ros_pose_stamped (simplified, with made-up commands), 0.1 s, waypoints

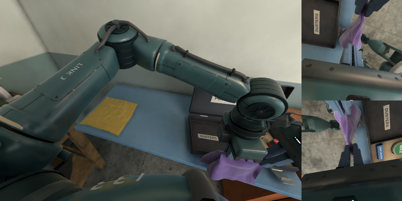R 331 -231 196, -3 20 -98, 99 14 0, 9. L 322 -145 193, 3 -20 -98, -99 -15 0, 3. Base. Head 20 41. Camera 108 29 525, 71 26 -66, 35 -94 0
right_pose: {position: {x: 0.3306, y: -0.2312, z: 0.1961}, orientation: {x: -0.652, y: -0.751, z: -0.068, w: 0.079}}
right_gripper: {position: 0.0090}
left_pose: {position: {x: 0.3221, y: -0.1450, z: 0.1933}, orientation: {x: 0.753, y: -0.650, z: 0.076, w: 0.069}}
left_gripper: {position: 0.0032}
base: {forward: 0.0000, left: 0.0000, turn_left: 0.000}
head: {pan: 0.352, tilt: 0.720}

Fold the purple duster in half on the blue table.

right_pose: {position: {x: 0.3457, y: -0.2279, z: 0.1661}, orientation: {x: -0.658, y: -0.746, z: -0.069, w: 0.077}}
right_gripper: {position: 0.0047}
left_pose: {position: {x: 0.3365, y: -0.1419, z: 0.1634}, orientation: {x: 0.748, y: -0.655, z: 0.077, w: 0.070}}
left_gripper: {position: 0.0000}
base: {forward: -0.0002, left: -0.0001, turn_left: 0.000}
head: {pan: 0.350, tilt: 0.720}
